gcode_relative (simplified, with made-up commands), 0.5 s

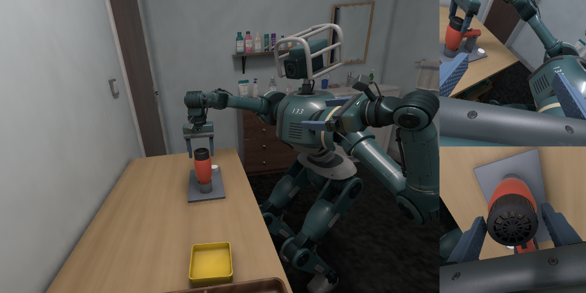R 528 3 179, 1 -1 -100, 94 -34 1, 72. L 266 314 356, 21 -96 -18, -92 -26 30, 110. Base. Camera 733 777 530, -32 -87 -38, -92 38 -9

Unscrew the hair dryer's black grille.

T1 G91 G1 X0.0 Y0.2 Z0.5 A0.0 B0.2 C0.3 S20.9
